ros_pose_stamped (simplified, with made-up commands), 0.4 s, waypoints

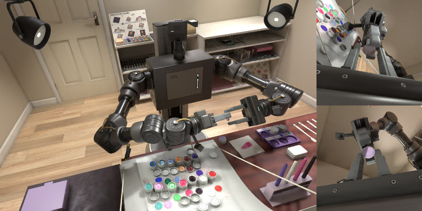R 530 4 157, -9 100 -3, -71 -8 -70, 26. L 535 23 152, -3 -100 -5, -71 -1 71, 37. Base. Camera 1029 -355 623, -81 17 -57, 26 96 -8
right_pose: {position: {x: 0.5303, y: 0.0038, z: 0.1570}, orientation: {x: -0.673, y: 0.246, z: 0.296, w: 0.631}}
right_gripper: {position: 0.0257}
left_pose: {position: {x: 0.5351, y: 0.0225, z: 0.1520}, orientation: {x: 0.664, y: -0.288, z: 0.254, w: 0.642}}
left_gripper: {position: 0.0372}
base: {forward: 0.0000, left: 0.0000, turn_left: 0.000}

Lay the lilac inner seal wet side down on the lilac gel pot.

right_pose: {position: {x: 0.5300, y: 0.0029, z: 0.1574}, orientation: {x: -0.675, y: 0.246, z: 0.293, w: 0.631}}
right_gripper: {position: 0.0232}
left_pose: {position: {x: 0.5351, y: 0.0227, z: 0.1519}, orientation: {x: 0.664, y: -0.288, z: 0.254, w: 0.642}}
left_gripper: {position: 0.0242}
base: {forward: -0.0002, left: 0.0000, turn_left: 0.000}
